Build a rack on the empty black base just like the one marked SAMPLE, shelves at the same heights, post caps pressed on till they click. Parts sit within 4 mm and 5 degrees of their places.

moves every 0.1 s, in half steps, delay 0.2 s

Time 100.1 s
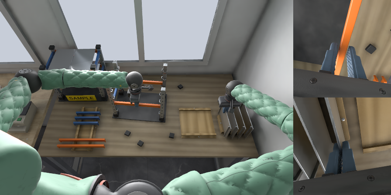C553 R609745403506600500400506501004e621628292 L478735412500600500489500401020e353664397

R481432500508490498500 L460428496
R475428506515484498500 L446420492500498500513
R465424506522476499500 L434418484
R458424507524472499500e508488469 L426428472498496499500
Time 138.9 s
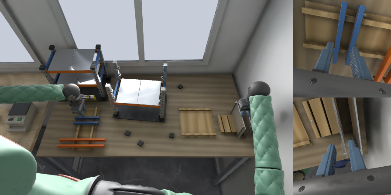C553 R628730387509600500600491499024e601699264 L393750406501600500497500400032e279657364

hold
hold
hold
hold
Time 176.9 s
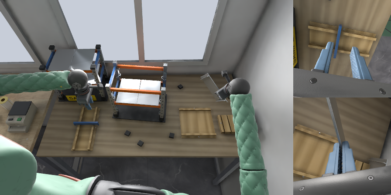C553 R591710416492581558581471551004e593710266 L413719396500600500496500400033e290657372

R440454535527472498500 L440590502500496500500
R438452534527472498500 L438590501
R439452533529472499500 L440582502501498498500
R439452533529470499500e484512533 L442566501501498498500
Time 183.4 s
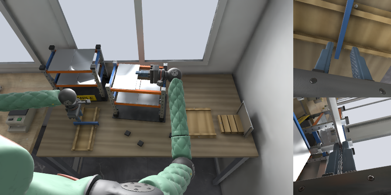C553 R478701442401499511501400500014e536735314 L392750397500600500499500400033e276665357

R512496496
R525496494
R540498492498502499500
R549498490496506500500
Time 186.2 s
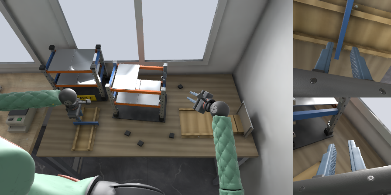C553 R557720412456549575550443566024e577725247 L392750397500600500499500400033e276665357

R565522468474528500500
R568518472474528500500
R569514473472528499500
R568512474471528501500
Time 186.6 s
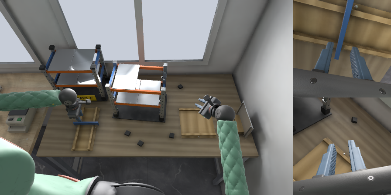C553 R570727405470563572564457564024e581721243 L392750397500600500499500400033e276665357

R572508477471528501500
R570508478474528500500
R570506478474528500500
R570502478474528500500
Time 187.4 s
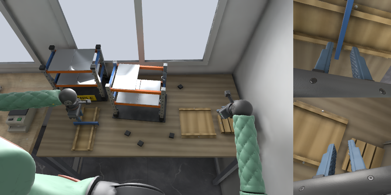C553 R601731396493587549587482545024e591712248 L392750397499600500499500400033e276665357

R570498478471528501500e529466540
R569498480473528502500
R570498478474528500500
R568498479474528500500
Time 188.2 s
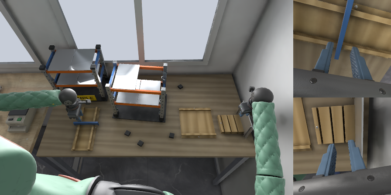C553 R631733388504599512599495510024e601699261 L392750397499600500499500400033e276665357

R524494489489510498500
R506494494
hold
R497496498500500500500
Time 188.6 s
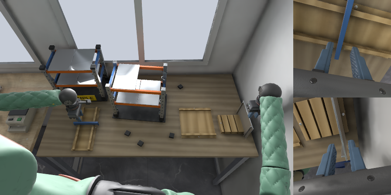C553 R639733386504600500600496500024e603696265 L392750397499600500499500400033e276665357

R497498501
R497508517
R497518534500502500500
R496528540
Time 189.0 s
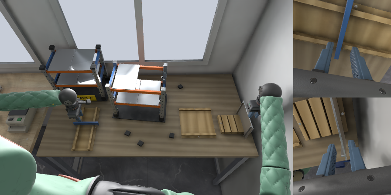C553 R639733387504600500600496500024e603696266 L392750397499600500499500400033e276665357

R495534537501502498500
R496538521
R498536506
R499530497
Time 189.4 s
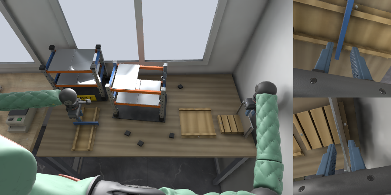C553 R639740395504600500600496499024e600699274 L392750398499600500499500400033e276665357

R500524496
R499514497
hold
hold
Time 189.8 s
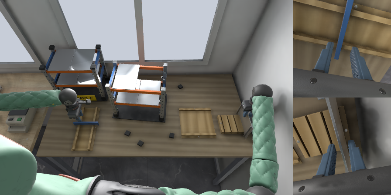C553 R639747395504600500600496499024e598702274 L392750397499600500499500400033e276665357

R498496499500500500476
R498496496
hold
hold
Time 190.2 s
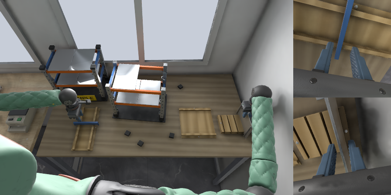C553 R639748396504600500600496499023e598702274 L392750397499600500499500400033e276665357

R498494499
R497482498
R497468498e508488514
R493454500501498498500
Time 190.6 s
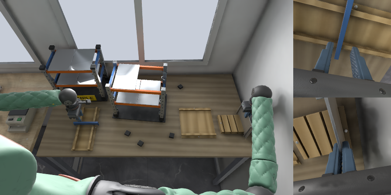C553 R639748395504600500600496499004e598701274 L392750397499600500499500400033e276665357

R487446501503496499500
R476446508510490499500
R465454514516484501500
R453460522522478499500
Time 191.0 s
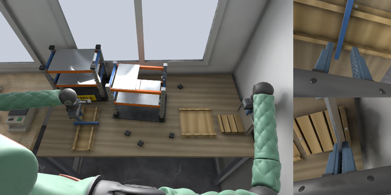C553 R637739396505600502600495501004e600699273 L392750397499600500499500400033e276665357

R447464528524474499500
R444466529527472498500
R441466529527472498500e489514491
R440464528529470499500e491514492
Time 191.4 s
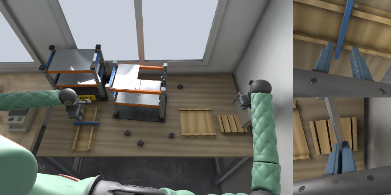C553 R628731401504598518598493517004e599701269 L392750397499600500499500400033e276665357

R441462529529470499500
R441466526527472498500
R441464526527472498500
R441464526527472498500
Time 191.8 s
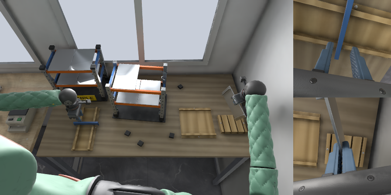C553 R616725408499592538593486535004e597705265 L392750397499600500499500400033e276665357

R441464526527472498500
R441462526526472500500
R440462524528472501500
R437462524529472499500e482520510
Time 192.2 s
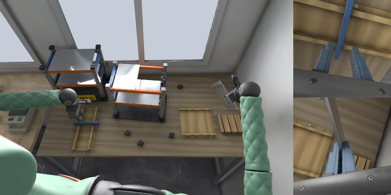C553 R604718414491583554583477550004e594709264 L392750397499600500499500400033e276665357

R440462524527472498500
R440460524527470498500
R438462523529470499500
R439462521529472499500
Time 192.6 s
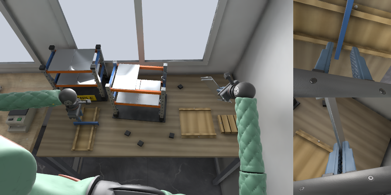C553 R591711420478571567571465561004e590713264 L392750397499600500499500400033e276665357

R441460519527474498500
R439458518527472498500
R437458517529470499500
R439458518529472499500
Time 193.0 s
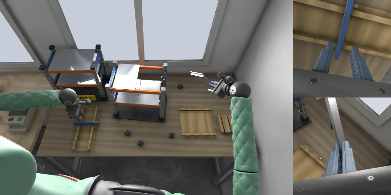C553 R579704425465558574558451566004e586717267 L392750397499600500499500400033e276665357

R438458515529472499500
R439456514527472498500
R439456511526472500500
R440454509526472500500
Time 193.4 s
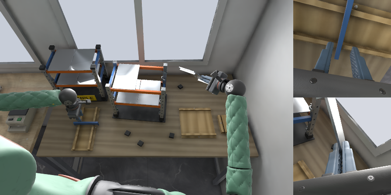C553 R566695429449543575543437565004e581721273 L392750397499600500499500400033e276665357

R441454508529472499500
R439454506529472499500
R440456505527472498500
R438458501527472498500
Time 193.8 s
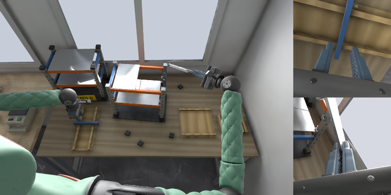C553 R554687432434529570529424559004e576724280 L392750397499600500499500400033e276665357

R438460501526472500500
R433466501528470501500
R433470501529470499500
R431480497529472499500
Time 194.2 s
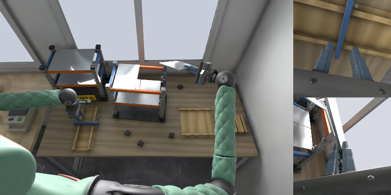C553 R541679433421517559517414548004e570726289 L392750397499600500499500400033e276665357

R431488497527472498500
R434500496526472500500
R432506495526472500500
R433514493527472498500
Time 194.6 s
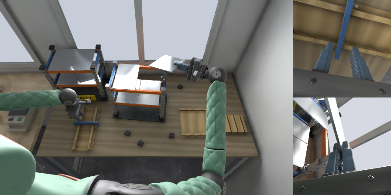C553 R527676433410508543507405532004e562729298 L392750397500600500499500400033e276665357

R435518494527472498500
R438522494526472500500
R440530493523474501500
R450538492517480499500
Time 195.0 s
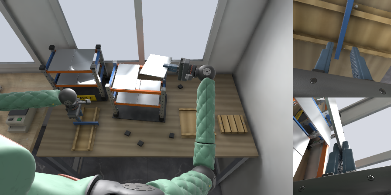C553 R513680433403502525501401514004e553731305 L392750397500600500499500400033e276665357

R465546492509486501500
R485548493502492501500
R504544493496498502500
R516528494
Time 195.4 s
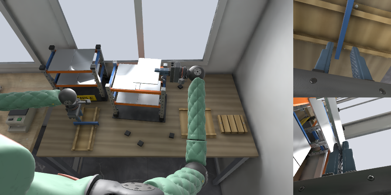C553 R503689432401500511500400504004e548734307 L392750397500600500499500400033e276665357

R516518494
hold
hold
R501496498
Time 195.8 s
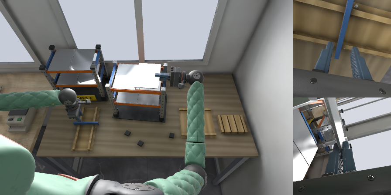C553 R506696431401500511501400505004e548734304 L392750397500600500499500400033e276665357

hold
hold
R502500497
R503504495
R503508495
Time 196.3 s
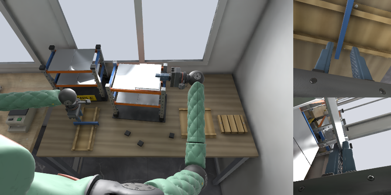C553 R506696431401500511500400505004e548734304 L392750397500600500499500400033e276665357

R503510499
R501508503
R500504504502498501500
R501502503504498500500
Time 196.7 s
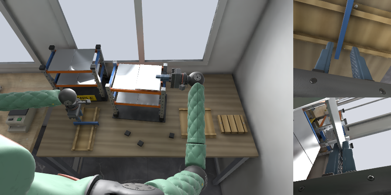C553 R506698431401500511501400505004e548735304 L392750397500600500499500400033e276665357

R503502499507500500500
R502502497507502500500
R500502496
R499502494503500502500
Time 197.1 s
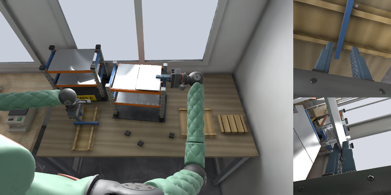C553 R506700432401500511500400502004e547735305 L392750397500600500499500400033e276665357

R500502496
hold
R501498498500500500500
hold
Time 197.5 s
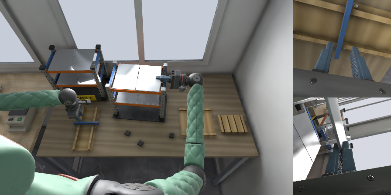C553 R506701431401500511500400500004e547735304 L392750397500600500499500400033e276665357

hold
L508514498
L514534500
L517546499
L517550499501500498500
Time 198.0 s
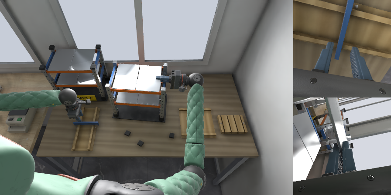C553 R506701431401500511500400500004e547735304 L393753397500600500499500400033e278667358

L511548498
L507538497
L502528497
L499520497
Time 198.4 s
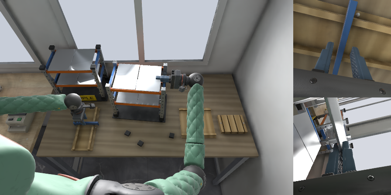C553 R506701432401500511500400500004e547735304 L395763398500600500499500400033e281672358

L498510499
L501502498
L501498498
R500498496500500500510 L501498498500500500468
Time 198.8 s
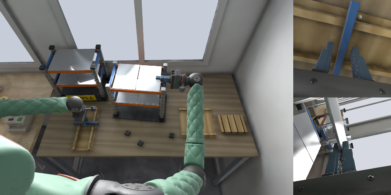C553 R506701432401500511500400500004e547735304 L395767398500600500499500400033e282674358

R500498496500500500509
hold
R501498498
L499494497
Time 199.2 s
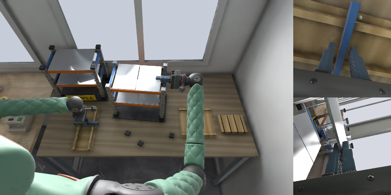C553 R506701431401500511500400500013e547735304 L396767398500600500499500400012e282674358

R511496498 L499482497
R522496495 L501468498
R536496492 L501452498e500478512
R547496489 L504438498
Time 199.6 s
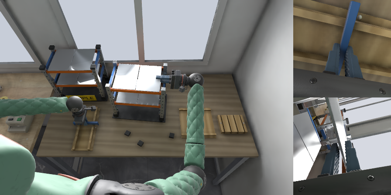C553 R508701431401500511500400500013e548735304 L395765398500600500499500400011e281673358

R561490486 L511422498
R574486483 L518410497
R587482479 L523398498
R592480478 L527390498
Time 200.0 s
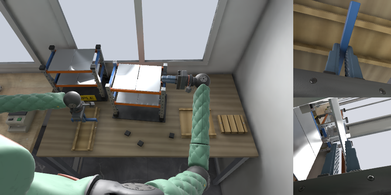C553 R519700429401500511500400500013e553732302 L397752398500600500499500400011e280666360

R596478475e536474506 L530390498500506500500e519462533
R596476475 L534390498500512500500e523458538
R593478476 L538392500500522500500
R588478477 L539398501497530501500
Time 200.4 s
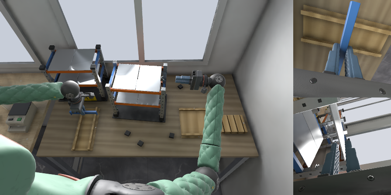C553 R539696425401500511500400500013e562728300 L403729398501600501496501400011e282658366

R574482480 L546402503497536501500
R552486485 L555408506500538500500
R530490490 L565414510500540500500
L571424512500540500500
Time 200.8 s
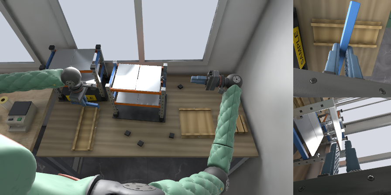C553 R556693421401500511500400500013e569723299 L412708398500600500474500403011e290650375

L579432514500538500500
L584440517500538500500e589472558
L590450519500540500500e591474555
L596456520501540498500e600480551
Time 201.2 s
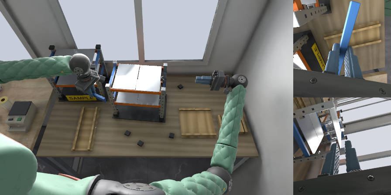C553 R559692420401500511500400500013e570723299 L429693402500600499447499415011e306644387

L596462520501538498500e603482546
L598468521501538498500
L597472523501538498500
L598476524500540500500
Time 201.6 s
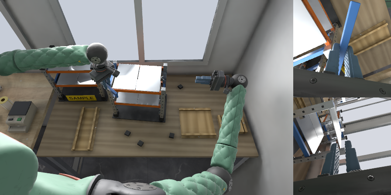C553 R559692420401500511500400500013e570723299 L450685406500600499425499434011e327639396

L599478527500540500500
L601484528501540498500
L598490529501538498500
L597496530501538498500
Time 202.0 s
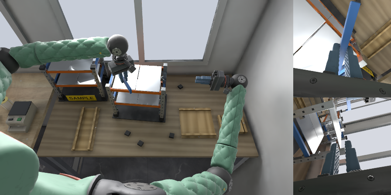C553 R559692420401500511500400500013e570723299 L471680412499600499409499459011e349635402

L599500534501540498500
L598506536501540498500
L595510537503538499500
L595516537504540498500
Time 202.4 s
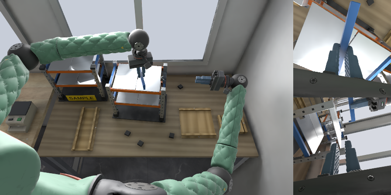C553 R559692420401500511500400500013e570723298 L493680419499600499401499486011e370634404

L591520536502538497500
L586524536501536498500
L565532529501528498500
L543540518501518498500
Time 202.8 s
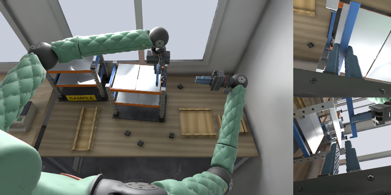C553 R559692420401500511500400500013e570723298 L514685427500600499401500515011e391634402

L518550509501510498500
L502550501503502499500
L495542497
L494526494500496500500
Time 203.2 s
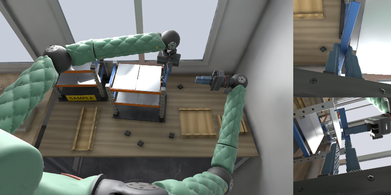C553 R559692420401500511500400500013e570723298 L522694431500600499404500527011e398638401

L496512495
hold
hold
hold
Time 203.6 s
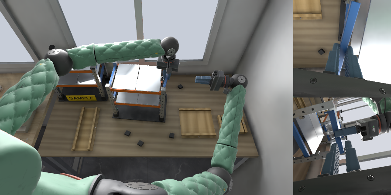C553 R559692420401500511500400500013e570723298 L522700431500600499403500525011e398640400

hold
hold
R494496498 L494496498
R491496499 L492496497
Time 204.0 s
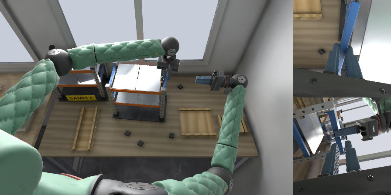C553 R559692420401500511500400500013e570723298 L522700431500600499403500525011e398640400

L492496497
hold
R497496498
hold
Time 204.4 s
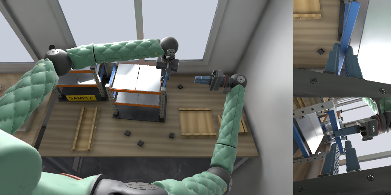C553 R558692421401500511500400500013e569723299 L521700431500600499403500525011e397640401

hold
L499496497
L500496496501502498500
L499496490
L495496482501500498500
L495496482500498500500
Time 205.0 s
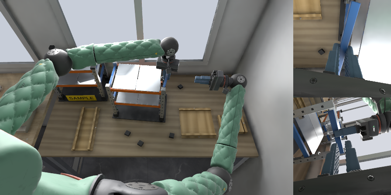C553 R558692421401500511500400500013e569723299 L521700430500600500403500526011e397640401

L495496490500496500500
L492496495500490500500
L487496499500484500500
L485496502500482500500
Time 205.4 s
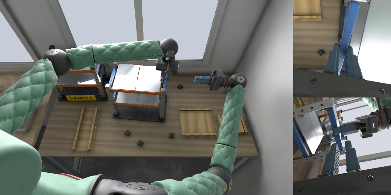C553 R558692421401500511500400500013e569723299 L521700428500600500403500522011e396640401

L486496503500484500500
L491496504500490500500
L497500505
L500506504
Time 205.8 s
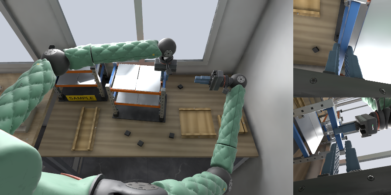C553 R558692421401500511500400500013e569723299 L519700429500600500401500512011e394640401

L497512501
L497518498
L497520498
L497514498
